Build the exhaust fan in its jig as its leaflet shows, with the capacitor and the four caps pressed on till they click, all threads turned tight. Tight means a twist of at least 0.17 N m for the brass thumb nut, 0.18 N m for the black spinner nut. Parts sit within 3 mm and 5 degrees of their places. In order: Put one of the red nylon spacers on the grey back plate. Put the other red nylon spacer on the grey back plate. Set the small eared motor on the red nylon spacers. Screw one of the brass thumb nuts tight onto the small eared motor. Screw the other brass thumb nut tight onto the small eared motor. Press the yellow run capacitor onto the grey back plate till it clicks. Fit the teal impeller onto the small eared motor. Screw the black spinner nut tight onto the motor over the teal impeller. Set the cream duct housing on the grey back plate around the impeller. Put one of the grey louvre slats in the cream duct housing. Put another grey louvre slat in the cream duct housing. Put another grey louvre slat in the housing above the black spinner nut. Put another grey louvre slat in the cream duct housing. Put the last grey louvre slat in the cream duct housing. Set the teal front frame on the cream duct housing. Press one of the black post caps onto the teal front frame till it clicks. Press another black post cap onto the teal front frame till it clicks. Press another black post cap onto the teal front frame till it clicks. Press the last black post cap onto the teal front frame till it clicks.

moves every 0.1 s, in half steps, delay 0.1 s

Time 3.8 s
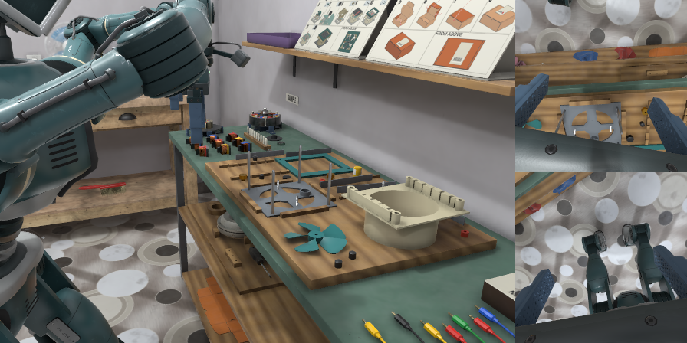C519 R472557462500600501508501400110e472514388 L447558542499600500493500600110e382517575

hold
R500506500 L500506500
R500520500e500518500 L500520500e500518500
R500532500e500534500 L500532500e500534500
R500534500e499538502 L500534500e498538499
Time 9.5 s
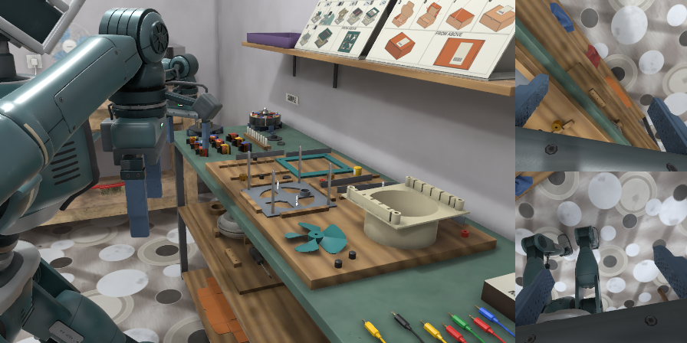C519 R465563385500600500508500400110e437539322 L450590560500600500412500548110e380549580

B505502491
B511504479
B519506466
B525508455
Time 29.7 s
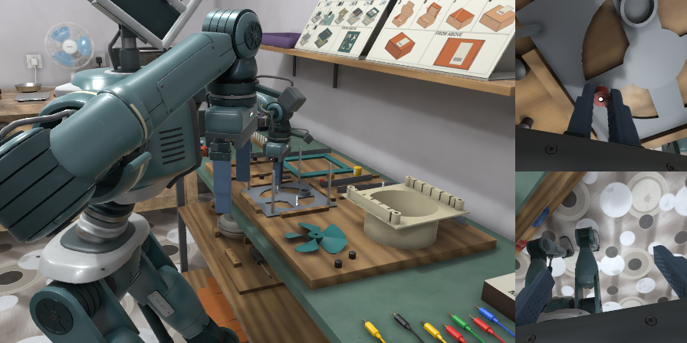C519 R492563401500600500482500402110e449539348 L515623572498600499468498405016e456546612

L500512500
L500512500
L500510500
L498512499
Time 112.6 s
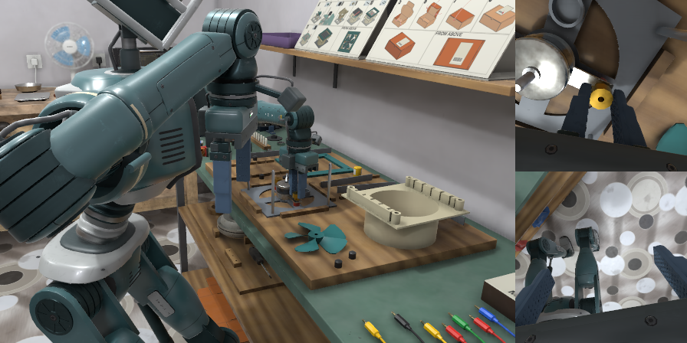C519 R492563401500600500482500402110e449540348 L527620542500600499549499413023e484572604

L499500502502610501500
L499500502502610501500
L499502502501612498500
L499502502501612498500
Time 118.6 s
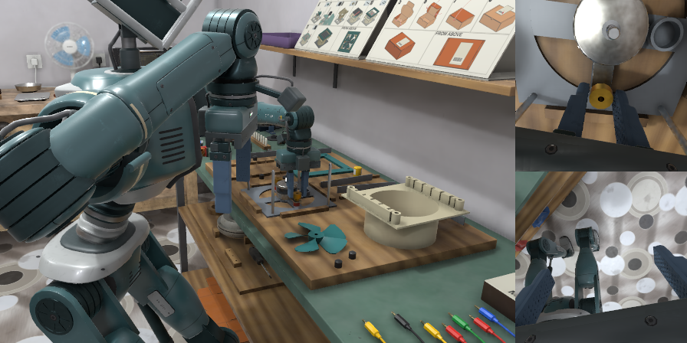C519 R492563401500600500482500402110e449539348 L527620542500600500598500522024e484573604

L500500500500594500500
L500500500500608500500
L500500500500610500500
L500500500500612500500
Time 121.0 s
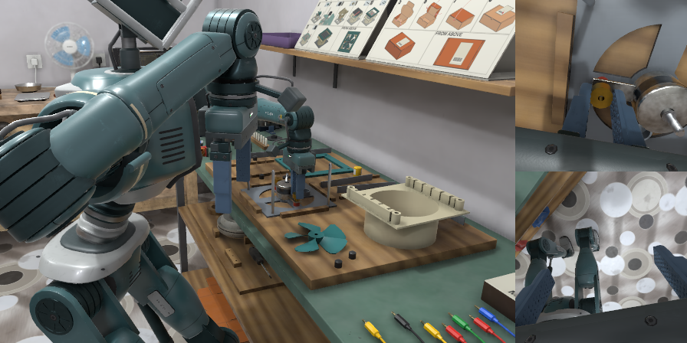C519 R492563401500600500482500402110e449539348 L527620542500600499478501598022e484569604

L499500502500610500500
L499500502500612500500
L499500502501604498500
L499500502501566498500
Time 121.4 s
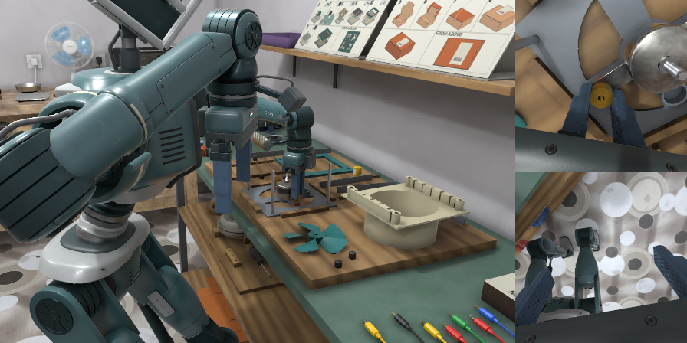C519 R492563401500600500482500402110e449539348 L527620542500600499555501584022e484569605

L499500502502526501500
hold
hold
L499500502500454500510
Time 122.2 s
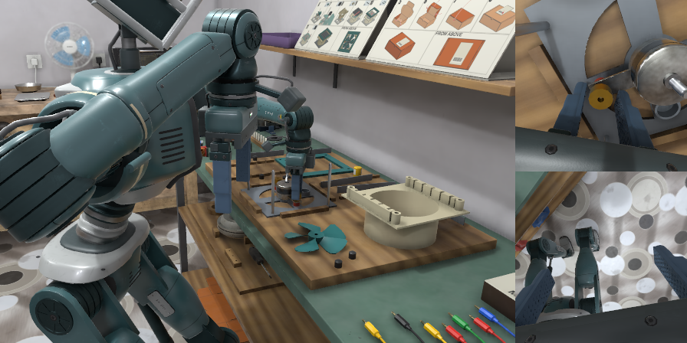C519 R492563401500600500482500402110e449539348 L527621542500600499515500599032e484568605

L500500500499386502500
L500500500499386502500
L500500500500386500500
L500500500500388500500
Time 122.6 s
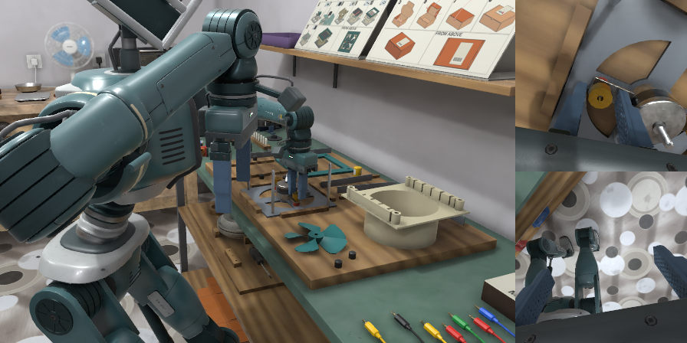C519 R492563401500600500482500402110e449540348 L527621542500600500438500578032e484568605

L500500500500388500500
L500500500500386500500
L500500500500386500500
L500500500498386499500
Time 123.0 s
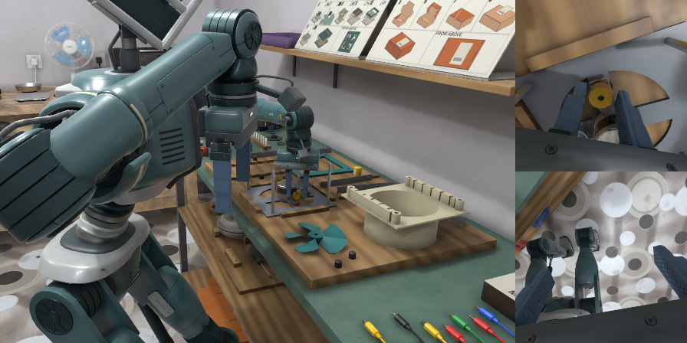C519 R492563401500600500482500402110e449540348 L527620542500600500400500508032e485569604

L500500500498386499500
L500500500499386502500
L500500500499386502500
L500500500500386500500
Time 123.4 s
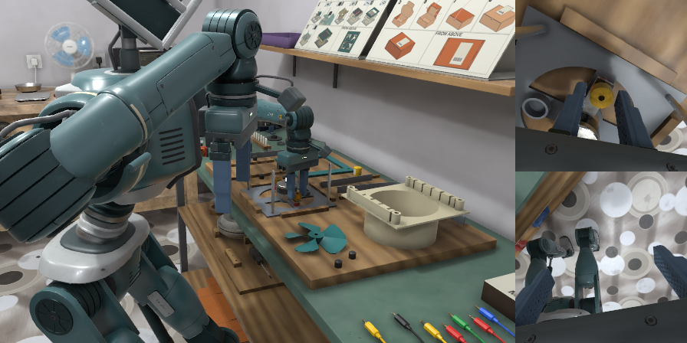C519 R492563401500600500482500402110e449540348 L527620542500600499427499432032e484570604

L500500500500386500500
L501500498500388500500
L500500500500388500500
L500502500500386500500
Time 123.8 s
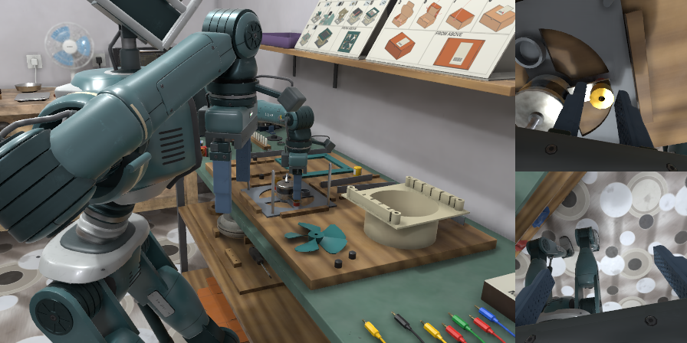C519 R492563401500600500482500402110e449540348 L527620542500600500500500400032e484571604

L500500500500386500500
L500500500500386500500
L500500500500386500500
L500500500500386500500e499500502
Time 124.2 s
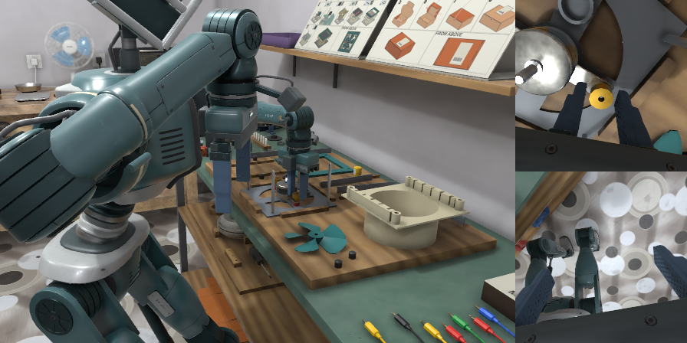C519 R492563401500600500482500402110e449540348 L527621542500600500574500432032e484572604

L500500500500386500500
L500500500499386502500
L500500500497394500500
L500500500500432500500
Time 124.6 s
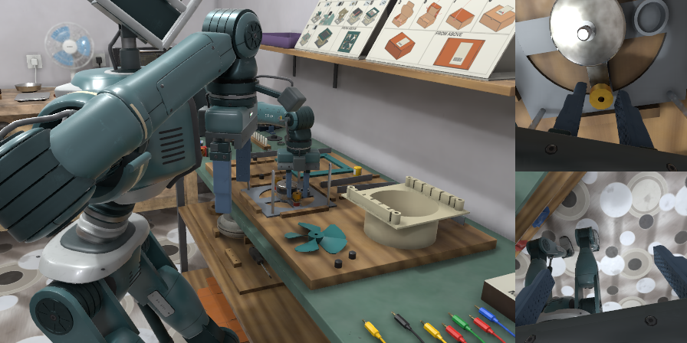C519 R492563401500600500482500402110e449539348 L527621542500600499600500508032e484573604

hold
L500500500500496500500
hold
hold
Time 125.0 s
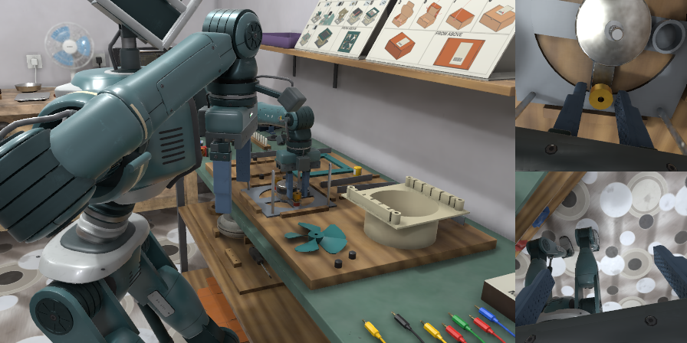C519 R492563401500600500482500402110e449539348 L527621542500600500596500528032e484573604

L500500500500546500468
L500500500500590500500
L500500500500608500500
L500500500500610500500
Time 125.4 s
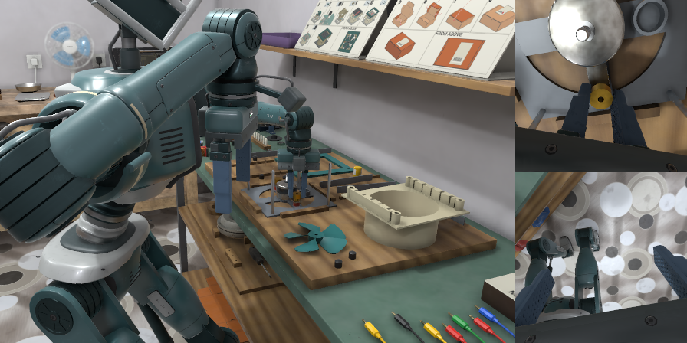C519 R492563401500600500482500402110e449539348 L527621542500600499599500487023e484573604

L500500500501610498500
L500500500501612498500
L500500500500612500500
L500500500500610500500
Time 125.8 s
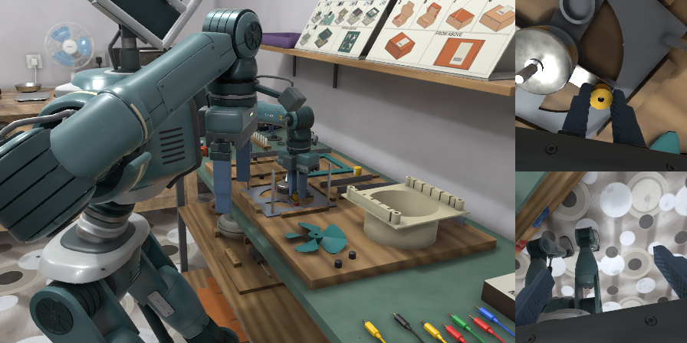C519 R492563401500600500482500402110e449539348 L527621542500600499560500420022e484572604

L500500500500610500500
L499500502501606498500
L499500502501582498500
L499500502500554500500
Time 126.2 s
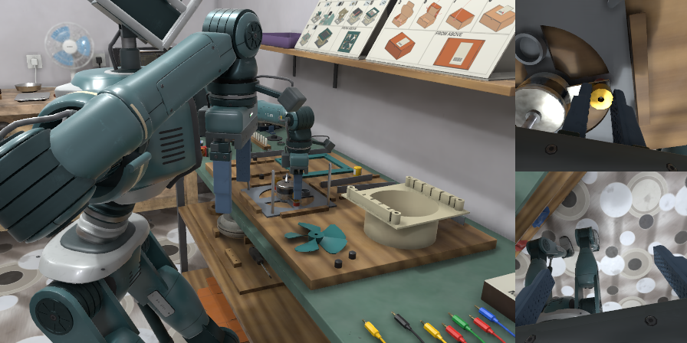C519 R492563401500600500482500402110e449539348 L527621542500600499488499401022e484571604

L499500502500540500500
L499500502500536500500
L499500502500536500500
L499500502501540498500
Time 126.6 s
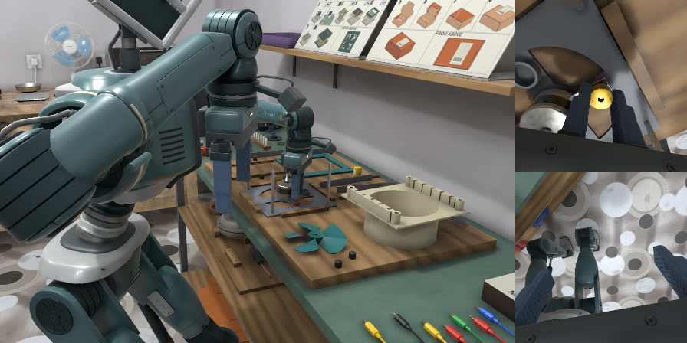C519 R492563401500600500482500402110e449539348 L527621542500600499459499409022e484571604

L499500502501566498500
L499500502501594498500
L499500502503608500500
L499500502501610498500
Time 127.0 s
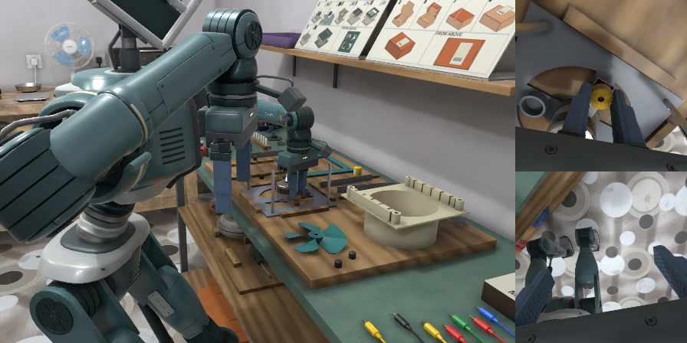C519 R492563401500600500482500402110e449539348 L527621542500600499418499443022e484571604

L499500502501610498500
L499500502501606498500
L500500503501584498500
L500500503501560498500
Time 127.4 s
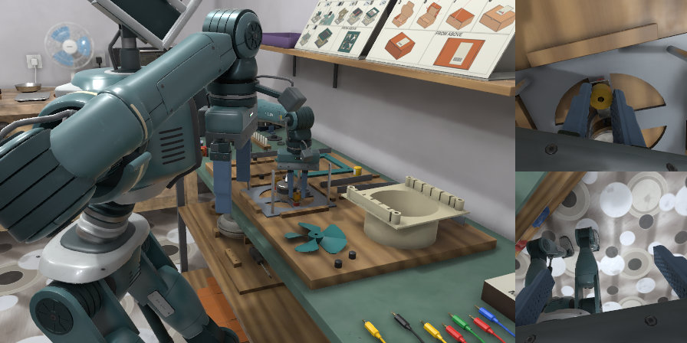C519 R492563401500600500482500402110e449539348 L527621542500600499401500516022e484570604

L500500503501536498500
L500500503501522498500
L500500503501516498500
L500500503501516498500
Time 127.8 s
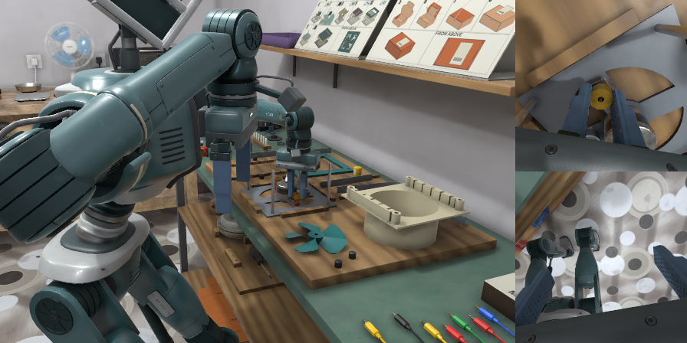C519 R492563401500600500482500402110e449539348 L527621542500600499409500540022e484570604

L500500503501514498500
L500500503501516498500
L500500503501528498500
L500500503501540498500
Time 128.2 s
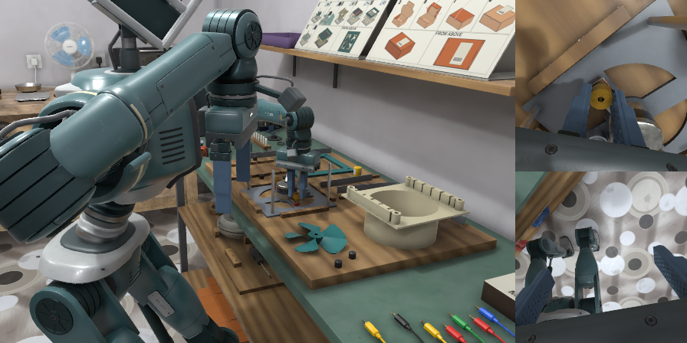C519 R492563401500600500482500402110e449539348 L527621542500600499414500552022e484570604

L502500501501544498500
L502500501501544498500
L502500501501546498500
L502500501501544498500
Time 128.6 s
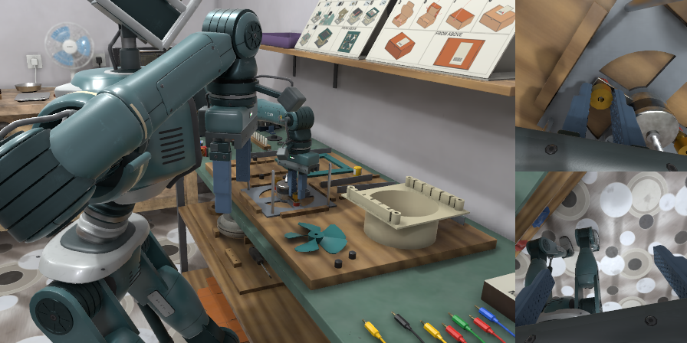C519 R492563401500600500482500402110e449539348 L527621542500600499435500576022e484570604

L502500501501534498500
L500500500500486500500
hold
hold
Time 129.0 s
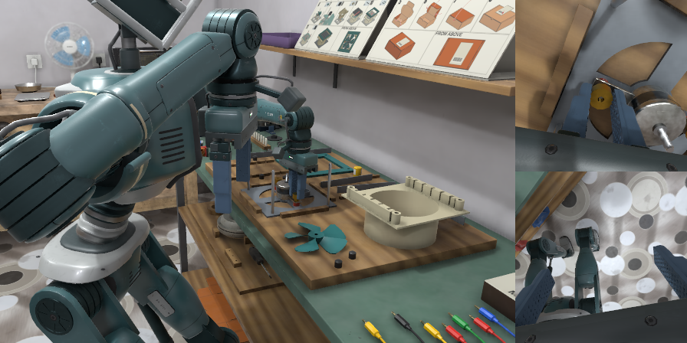C519 R492563401500600500482500402110e449539348 L527621542500600499441500581022e484570604

hold
hold
L500500500500510500500
L500500500500520500500
L500500500500526500500
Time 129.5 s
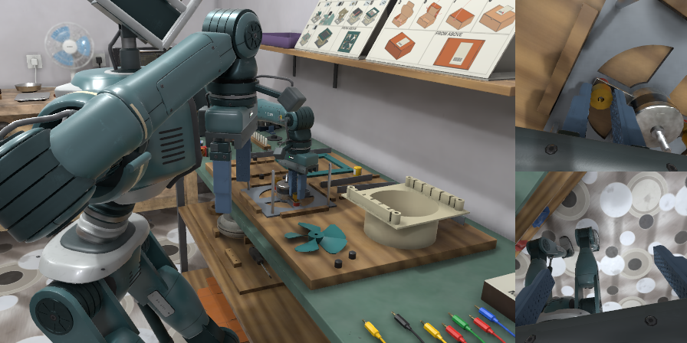C519 R492563401500600500482500402110e449539348 L527621542500600499442500581022e484570604

L500500500500526500500
L500500500500518500500
hold
hold
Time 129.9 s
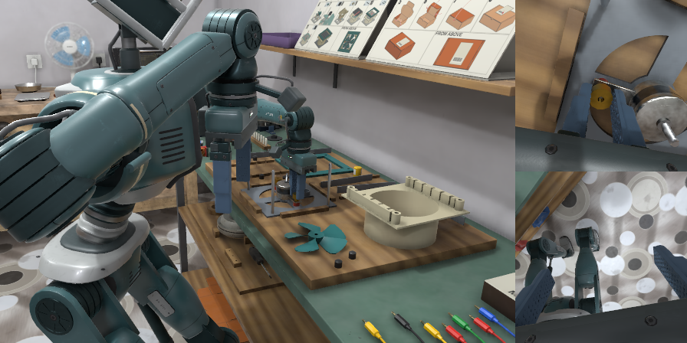C519 R492563401500600500482500402110e449539348 L527621542500600499455500589022e485570604

L500500500500502500515
hold
hold
hold
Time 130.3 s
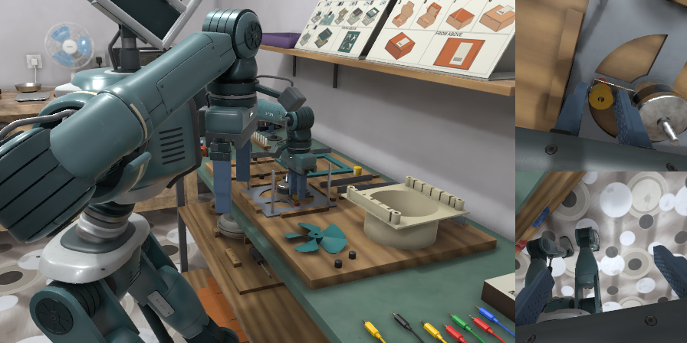C519 R492563401500600500482500402110e449539348 L527621542500600499456500590036e485570604

L500496500
L500480500
L503462503500496500500
L516454516500484500500
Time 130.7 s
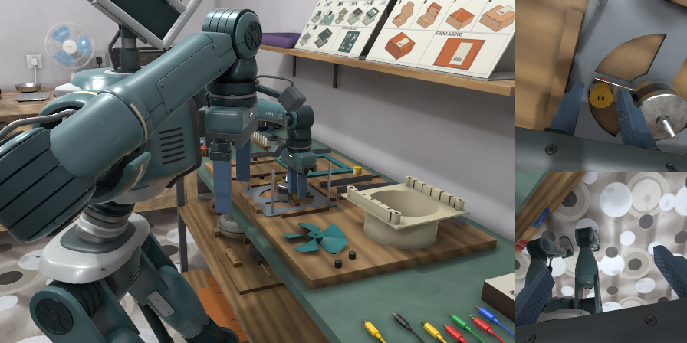C519 R492563401500600500482500402110e449539348 L527619542500600499456500590037e485569604

L529460531500470500500
L546474551500452500500
L560486568500438500500
L567494576500430500500
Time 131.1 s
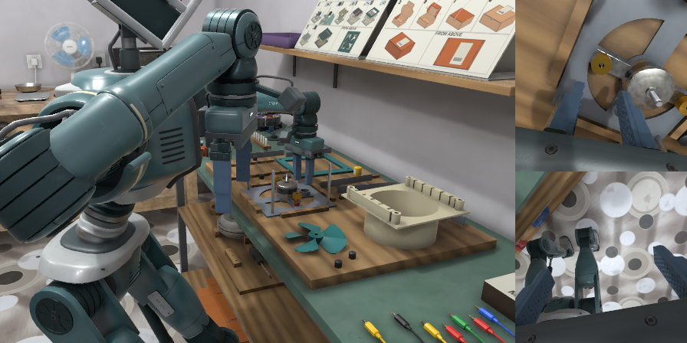C519 R492563401500600500482500402110e449539348 L532611548500600499438500579037e484566605

L568500577500428500500
L568504575501428498500
L568504575503428500500
L568504575503428500500
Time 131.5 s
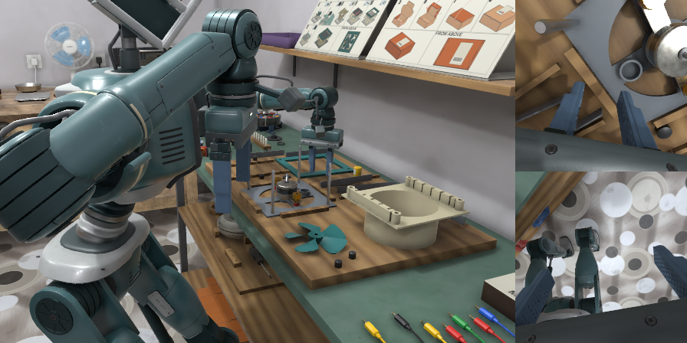C519 R492563401500600500482500402110e449539348 L547611564500600499407500538037e484566605

L568504575501428498500
L567504576501428498500
L565504575501428498500
L568504575503428500500
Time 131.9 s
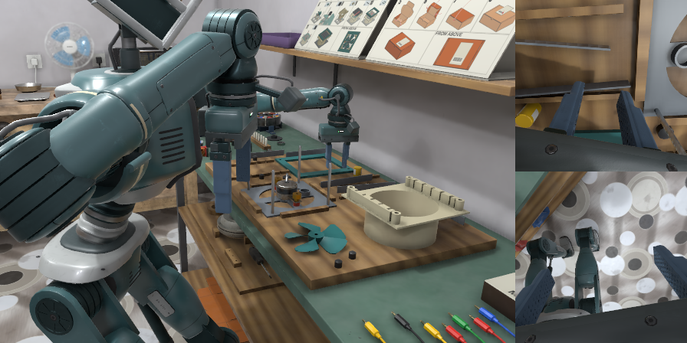C519 R492563401500600500482500402110e449539348 L561611580500600499401500486037e490569602

L568504572503430500500
L562504567503434500500
L555506559501442498500
L540508543501458498500
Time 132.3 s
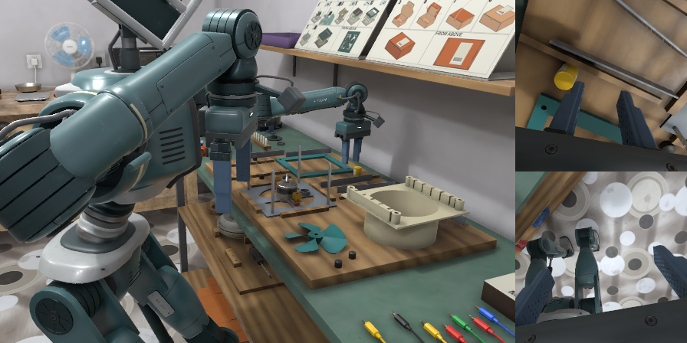C519 R492563401500600500482500402110e449539348 L575612595499600499421499439037e501570594

L525510526503474500500
L513508513503488500500
hold
hold
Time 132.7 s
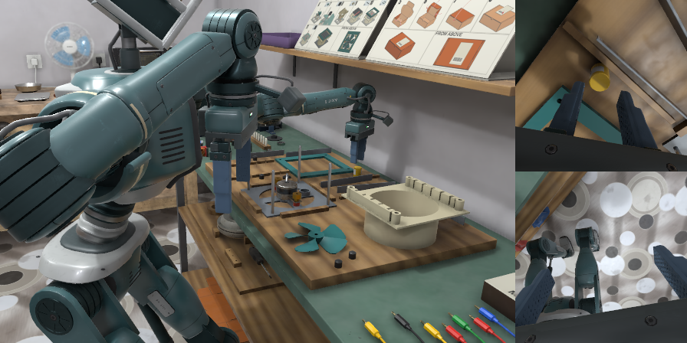C519 R492563401500600500482500402110e449539348 L581613601499600499437499423037e508569588

hold
L504514498500500497500
L507528498
L506538499
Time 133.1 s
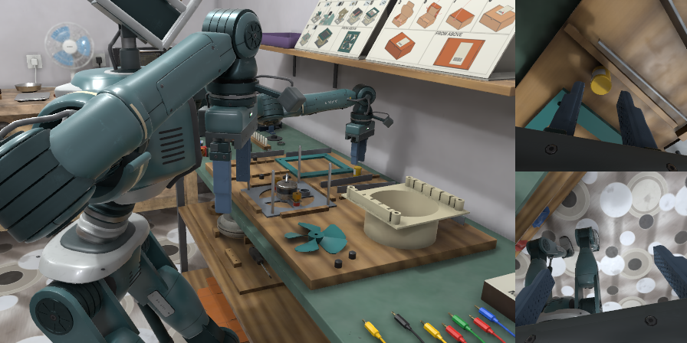C519 R492563401500600500482500402110e449539348 L582615601501600500437500422037e508569588

L503538500
L501532498
L498522499
L500512500
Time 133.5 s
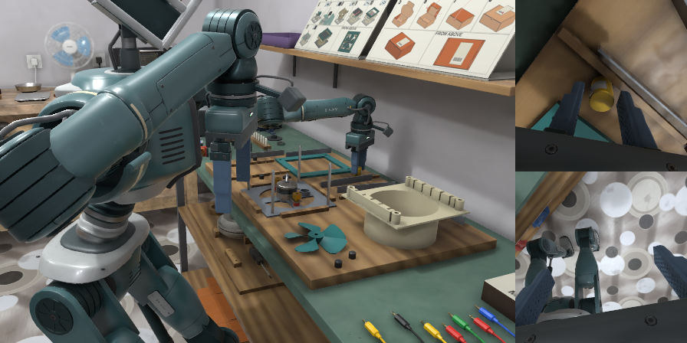C519 R492563401500600500482500402110e449539348 L582623601501600499437500422037e508572587

hold
hold
hold
L500498500498500499463
hold
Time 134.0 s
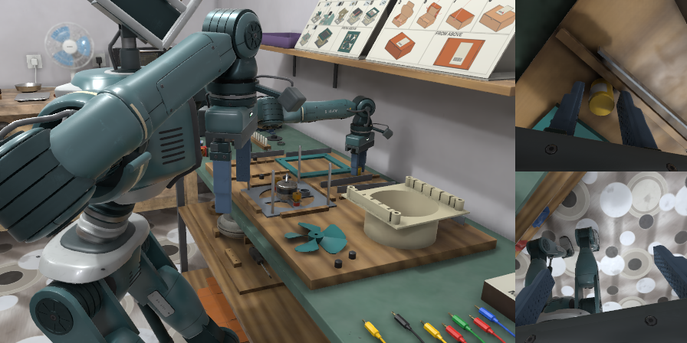C519 R492563401500600500482500402110e449539348 L582624601501600499437500423037e508572587

hold
hold
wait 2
L498490499500498500500
L495470496
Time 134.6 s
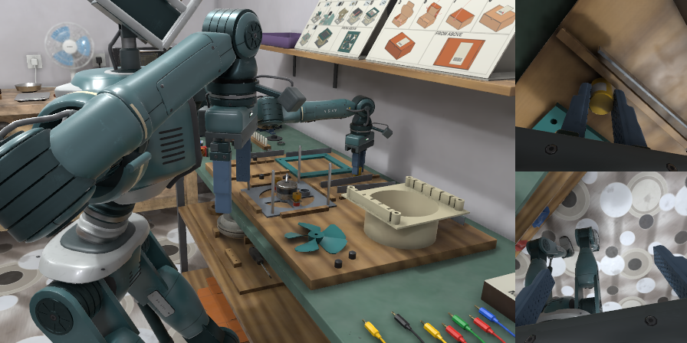C519 R492563401500600500482500402110e449539348 L582623601501600499437500422023e508572587

L483456483500494500500
L458456463500486500500
L437466445500478500500
L423476433500474500500
